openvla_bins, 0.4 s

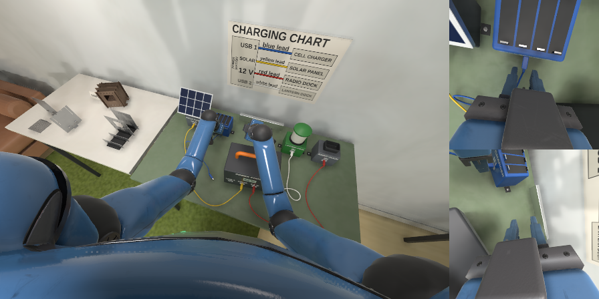R 124 -103 836, -5 -20 98, 33 -93 -18, 28. L -41 -91 964, 12 23 97, 94 29 -18, 28. Base. Camera 829, 0 -54 -84

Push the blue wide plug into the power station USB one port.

87 134 104 98 128 150 75 104 125 99 143 121 113 77 128 128 128
